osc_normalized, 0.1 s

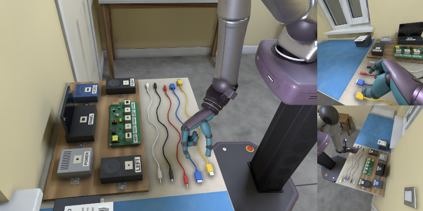R 393 252 58, -7 70 -71, 99 10 0, 32, tips 15 12 125, 15 74 126, 6 43 74, -10 40 66, -21 39 60. Base. Camera 545 690 656, -5 -74 -68, -100 4 3

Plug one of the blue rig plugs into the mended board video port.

[0.001, 0.000, -0.005, 0.000, 0.000, 0.000, 0.55, 0.000, 0.019, 0.000, 0.000, -0.012, 0.000, 0.000, 0.000, 0.000, 0.000, 0.000, 0.000, 0.000, 0.000, 0.000, 0.000, 0.000, 0.000]
